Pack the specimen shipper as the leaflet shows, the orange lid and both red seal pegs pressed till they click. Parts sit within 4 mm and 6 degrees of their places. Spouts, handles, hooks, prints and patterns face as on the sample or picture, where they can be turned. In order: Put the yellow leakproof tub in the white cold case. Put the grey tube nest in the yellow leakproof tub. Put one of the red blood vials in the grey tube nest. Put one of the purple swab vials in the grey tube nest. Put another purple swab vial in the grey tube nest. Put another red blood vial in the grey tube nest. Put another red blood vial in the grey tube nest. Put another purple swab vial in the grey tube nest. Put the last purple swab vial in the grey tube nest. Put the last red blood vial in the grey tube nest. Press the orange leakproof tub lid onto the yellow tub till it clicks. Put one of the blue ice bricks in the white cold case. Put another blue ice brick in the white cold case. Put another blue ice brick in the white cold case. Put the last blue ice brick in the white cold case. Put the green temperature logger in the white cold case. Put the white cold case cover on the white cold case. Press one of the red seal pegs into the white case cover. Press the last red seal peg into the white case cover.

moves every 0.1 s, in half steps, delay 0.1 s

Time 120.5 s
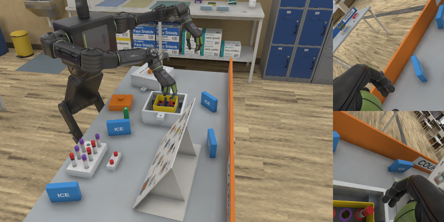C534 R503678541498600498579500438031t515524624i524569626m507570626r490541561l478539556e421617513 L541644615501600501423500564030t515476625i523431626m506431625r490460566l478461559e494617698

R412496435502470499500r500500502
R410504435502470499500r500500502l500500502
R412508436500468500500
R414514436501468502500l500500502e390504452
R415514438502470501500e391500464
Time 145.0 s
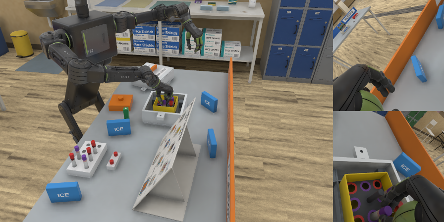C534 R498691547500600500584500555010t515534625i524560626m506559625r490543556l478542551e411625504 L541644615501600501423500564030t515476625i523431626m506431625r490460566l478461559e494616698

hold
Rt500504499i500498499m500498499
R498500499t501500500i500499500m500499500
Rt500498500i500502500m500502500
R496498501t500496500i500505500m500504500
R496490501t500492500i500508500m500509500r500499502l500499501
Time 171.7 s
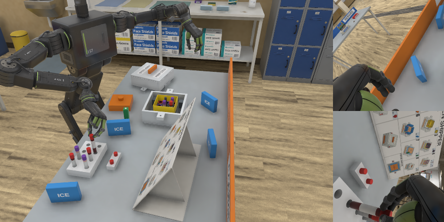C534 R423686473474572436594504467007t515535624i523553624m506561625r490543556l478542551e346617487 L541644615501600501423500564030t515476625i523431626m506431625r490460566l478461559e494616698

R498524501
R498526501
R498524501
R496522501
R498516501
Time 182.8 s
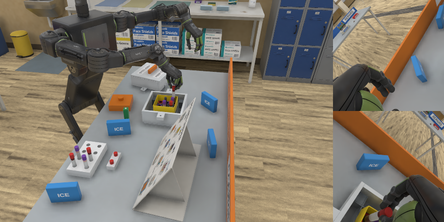C534 R512679564496600500598504479009t515533624i524556626m506559625r490542556l478542551e427621522 L541644615501600501423500564030t515476625i523431626m506431625r490460566l478461559e494616698

R496502501
R496508501
R496510501e502520506
R496512501e499526504
R498510499e499522504
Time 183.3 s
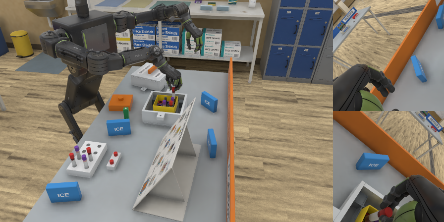C534 R511681564499600498598501479009t515533624i524556626m506559625r490542556l478542551e427624521 L541644615501600501423500564030t515476625i523431626m506431625r490460566l478461559e494616698

R498504499e502516506
Re501506504
hold
hold
R496502501499500498500
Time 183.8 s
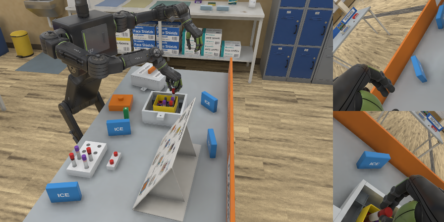C534 R511682564498600498598501479009t515533624i524556626m506559625r490542556l478542551e426627522 L541644615501600501423500564030t515476625i523431626m506431625r490460566l478461559e494616698

R496510501
R496520501
R498526499499502498500t500510497i499494498r500501500
R498526499
R496522501
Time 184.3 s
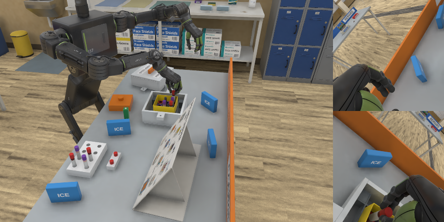C534 R511686564500600498598500479009t515533624i524556626m506559625r490543556l478542551e426630522 L541644615501600501423500564030t515476625i523431626m506431625r490460566l478461559e494616698

R496516501
R498510499
R498504499
hold
hold
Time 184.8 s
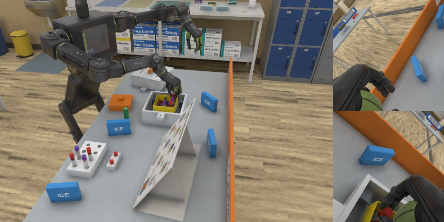C534 R511691564500600498598500479009t515533624i524556626m506559625r490543556l478542551e426633523 L541644615501600501423500564030t515476625i523431626m506431625r490460566l478461559e494616698

hold
Rt500505499i499497499m500496499
R498500499t500501500i500499500m500499500
R498498499t500498500i500502500m500502500
R496496499t500496500i500504500m500504500
R496490501t500492500i500512500m500508500r500499502l500499501
R498478501t500499500i500506500m500501500r500500503l500500503
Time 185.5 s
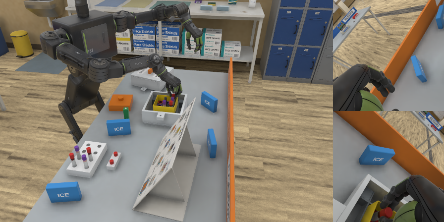C534 R511691564500600498598500479014t514531624i524557626m506562626r490543556l478542551e426633523 L541644615501600501423500564030t515476625i523431626m506431625r490460566l478461559e494616698

R498460499t501495500i500510500m500506500r500498505l501498505
R492444494500498500500i500505500r500499504l500499503
R477436480500496500500r500500503e485462469
R461436460500494500500r500500502l501499503e471462452
R444452437500492500500r500500502e449474434
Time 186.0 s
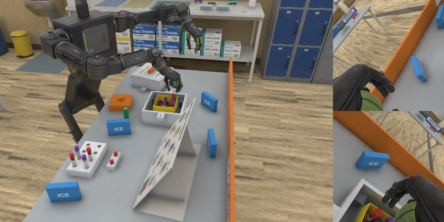C534 R510680562500600498598500480030t515524624i524569626m506569626r490542562l478540555e425627519 L541644615501600501423500564030t515476625i523431626m506431625r490460566l478461559e494616698

R432474426502490501500r500500502l501499503e432488426
R428490421502488501500r500500502l500500502e422494427
R428500419500488500500
R428506421500488500500r500499501
R427510422501488502500r500499501
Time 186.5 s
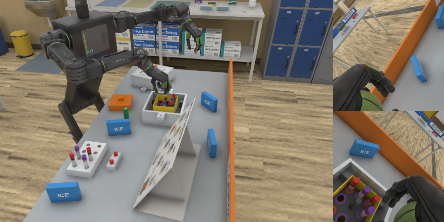C534 R493674543500600498599499489031t515524624i524570626m506570626r490542565l479539559e406623500 L541644615501600501423500564030t515476625i523431626m506431625r490460566l478461559e494616698

R427510422502488501500
R428510419502488501500e405494462
R428510419500488500500
R428510419500488500500
R427510422501488502500
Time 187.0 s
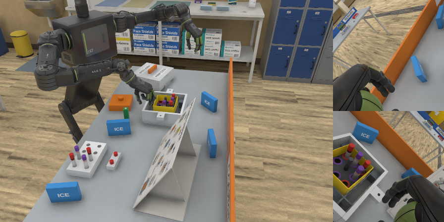C534 R474677521500600499600500500031t515523624i524570626m506570626r490541566l478539560e380623489 L541644615501600501423500564030t515476625i523431626m506431625r490460566l478461559e494616698

R428510421501490502500
R428510419500490500500
R428510419502488499500
R428510419500488500500e430496504
R428510419500488500500e437492506
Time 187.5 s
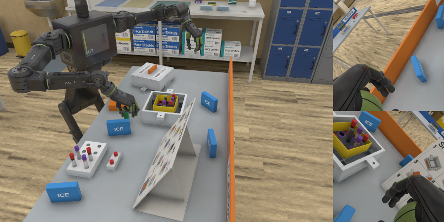C534 R455680500500600500599500511031t515523624i524570626m506570626r490541566l478539560e357624486 L541644615501600501423500564030t515476625i523431626m506431625r490460566l478461559e494616698

R428510421500488500500
R428512421501488502500
R428510421501486502500
R428510421500486500500
R430510425500488500500
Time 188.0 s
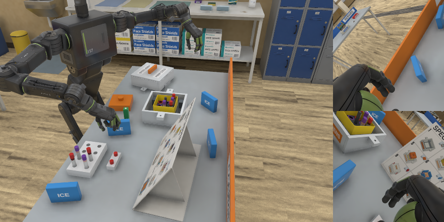C534 R436684479499600501598501522031t515523624i524570626m506570626r490541566l478539560e342623489 L541644615501600501423500564030t515476625i523431626m506431625r490460566l478461559e494616698

R436508432500490500500
R447506441500490500500
R457506454500492500500
R470504469499494502500
R482500482
